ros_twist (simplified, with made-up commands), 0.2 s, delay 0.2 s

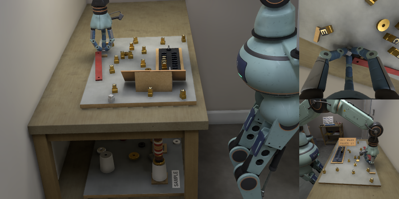R 645 -141 43, 1 0 -100, -1 100 0, 13, tips 0 -14 146, 13 7 146, -13 7 147. Base. Camera 390 1538 722, 4 -87 -49, -100 -2 -4

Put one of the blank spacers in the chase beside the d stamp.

twist: {linear: {x: -0.003, y: -0.003, z: 0.060}, angular: {x: 0.00, y: 0.00, z: 0.00}}
gripper: {position: 0.000}
thumb: {thumb_x: 0.000, thumb_y: 0.000, thumb_z: 0.000}
index: {index_x: 0.000, index_y: 0.000, index_z: 0.000}
middle: {middle_x: 0.000, middle_y: 0.000, middle_z: 0.000}
cmd_vel: {linear: {x: 0.000, y: 0.000}, angular: {z: 0.00}}
